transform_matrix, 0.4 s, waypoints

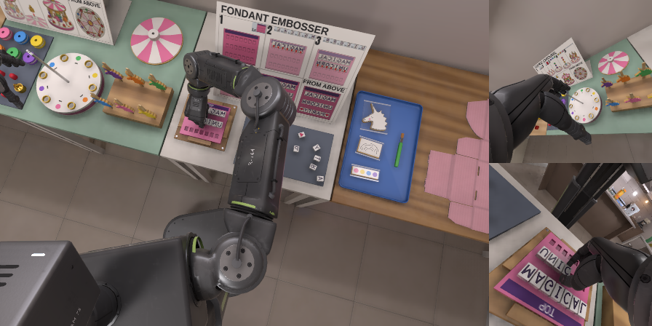R 477 -150 35, 0 0 -100, -91 42 0, 10, tips 13 23 104, 13 54 105, 6 38 53, -9 36 47, -19 35 42. L 511 205 349, 0 0 -100, -100 0 0, 81, tips 13 10 103, 18 -89 104, 3 -90 105, -11 -90 102, -24 -88 86. Base. Camera 140 -239 909, 20 -2 -98, -17 -99 -1
right matrix: -0.417 -0.909 0.002 0.477 -0.909 0.417 -0.003 -0.150 0.002 -0.003 -1.000 0.035; gripper: 0.010; thumb: 0.013 0.023 0.104; index: 0.013 0.054 0.105; middle: 0.006 0.038 0.053; ring: -0.009 0.036 0.047; little: -0.019 0.035 0.042
left matrix: 0.000 -1.000 -0.002 0.511 -1.000 0.000 0.000 0.205 0.000 0.002 -1.000 0.349; gripper: 0.081; thumb: 0.013 0.010 0.103; index: 0.018 -0.089 0.104; middle: 0.003 -0.090 0.105; ring: -0.011 -0.090 0.102; little: -0.024 -0.088 0.086
base: 0.000 0.000 0.000

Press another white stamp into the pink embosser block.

right matrix: -0.524 -0.852 0.003 0.472 -0.852 0.524 0.004 -0.164 -0.005 0.000 -1.000 0.060; gripper: 0.011; thumb: 0.014 0.023 0.104; index: 0.013 0.055 0.105; middle: 0.006 0.037 0.054; little: -0.018 0.035 0.042
left matrix: 0.000 -1.000 -0.002 0.511 -1.000 0.000 0.001 0.205 -0.001 0.002 -1.000 0.350
